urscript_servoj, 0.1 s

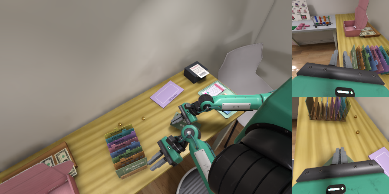R joints 8 21 -49 96 -141 38 -46, 460 33 72, 34 69 -64, 94 -22 27, 4. L joints -23 -3 -21 122 -75 -103 -109, 312 300 208, 12 88 -45, 95 -23 -19, 18. Torso joints 845. Base. Camera 113 421 983, 51 -32 -80, -60 -80 -6
servoj([0.1387, 0.3658, -0.8579, 1.6817, -2.4567, 0.6601, -0.8092]) # right
rq_move(247) # right
servoj([-0.3947, -0.0488, -0.3631, 2.1274, -1.3140, -1.7897, -1.8992]) # left
rq_move(213) # left
set_torso([0.845])
set_base([0.000, 0.000, 0.0000])

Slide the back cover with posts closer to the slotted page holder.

servoj([0.1524, 0.3776, -0.8643, 1.6830, -2.4442, 0.6615, -0.8264]) # right
rq_move(255) # right
servoj([-0.3955, -0.0486, -0.3632, 2.1281, -1.3140, -1.7897, -1.8987]) # left
set_base([0.000, 0.000, 0.0003])
